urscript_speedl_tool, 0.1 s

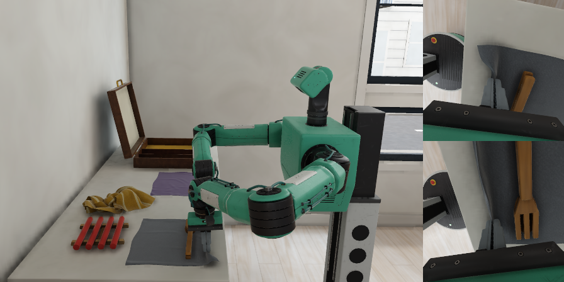R -5 656 1302, 7 100 0, -100 7 -1, 2. L -4 658 1122, 6 100 1, -100 6 -2, 2. Base. Camera 686, 0 25 97, 100 -2 0

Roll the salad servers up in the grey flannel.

speedl(in_tool([0.002, 0.044, -0.069, 0.42, 0.02, -0.01]), a=5) # right
rq_move(255) # right
speedl(in_tool([0.002, 0.044, -0.060, 0.43, 0.03, 0.00]), a=5) # left
rq_move(255) # left
set_base([0.000, 0.000, 0.00])
